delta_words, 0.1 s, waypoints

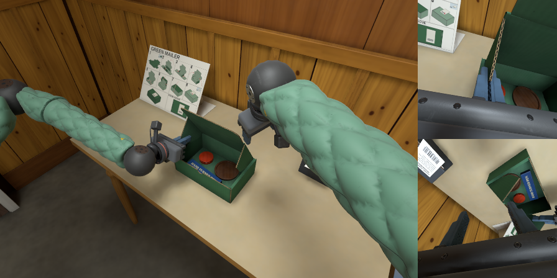R 124 422 468, 8 91 40, -87 26 -42, 70. L -92 575 612, 56 32 77, 81 -2 -58, 2. Base. Camera 697, -2 69 73, 100 2 0

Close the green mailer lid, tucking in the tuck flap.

R left 34 up 11 away 79 tipnear 19 ccw 20 tipright 4 L left 1 down 1 away 1 tipaway 0 close 2 B500500500
